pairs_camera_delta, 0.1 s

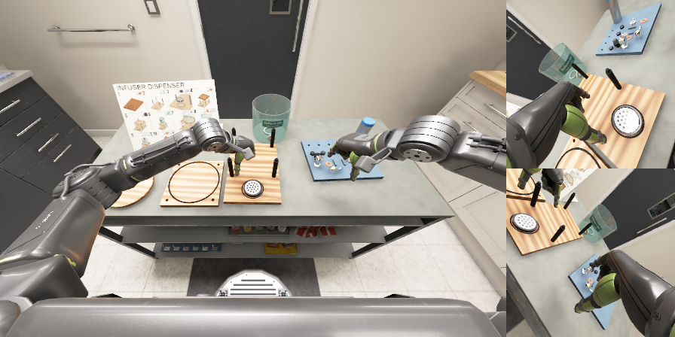R 266 -11 510, 12 56 82, -43 -72 55, 58, tips 15 -3 125, 15 96 126, 6 44 73, -10 41 65, -21 39 59. L -28 -19 608, 3 63 77, -57 65 -51, 57, tips 15 2 125, 15 -98 126, 6 -43 74, -10 -40 66, -21 -39 60. Base. Head 0 52. Camera 601, 0 -62 -78

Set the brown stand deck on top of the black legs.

R: position x=-23 y=+9 z=+21 rotation rx=+0.4 ry=+7.2 rz=+11.5 grip=-2 thumb thumb_x=+0 thumb_y=+3 thumb_z=+0 index index_x=+0 index_y=-4 index_z=+0 middle middle_x=+0 middle_y=+0 middle_z=-1 ring ring_x=+0 ring_y=+0 ring_z=-1 little little_x=+1 little_y=+0 little_z=+0 | L: position x=-17 y=-42 z=-11 rotation rx=+0.4 ry=+1.1 rz=+2.3 grip=-15 thumb thumb_x=+0 thumb_y=-14 thumb_z=+1 index index_x=+0 index_y=+13 index_z=+2 middle middle_x=+0 middle_y=+0 middle_z=-1 ring ring_x=+0 ring_y=+0 ring_z=-1 little little_x=+0 little_y=+0 little_z=-1 | base forward=+0 left=+0 turn_left=+0.0 | head pan=+0.0 tilt=-0.1
